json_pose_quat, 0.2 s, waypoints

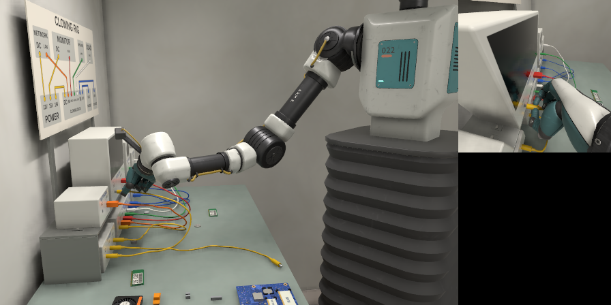R 457 -582 140, 41 -42 -81, -72 -70 0, 0, tips 14 36 106, 19 55 108, 6 45 63, -10 43 56, -22 42 51. Base. Camera 959 319 470, -71 -68 -21, -69 72 0
{"arm": {"position": [0.457, -0.582, 0.140], "rotation": [0.119, 0.877, -0.370, 0.283], "gripper": 0.000, "thumb": [0.014, 0.036, 0.106], "index": [0.019, 0.055, 0.108], "middle": [0.006, 0.045, 0.063], "ring": [-0.010, 0.043, 0.056], "little": [-0.022, 0.042, 0.051]}, "base": [0.000, 0.000, 0.000]}

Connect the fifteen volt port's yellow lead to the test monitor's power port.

{"arm": {"position": [0.462, -0.584, 0.143], "rotation": [0.124, 0.868, -0.388, 0.284], "thumb": [0.020, 0.060, 0.090], "index": [0.025, 0.032, 0.089], "middle": [0.007, 0.045, 0.063], "little": [-0.022, 0.041, 0.052]}}
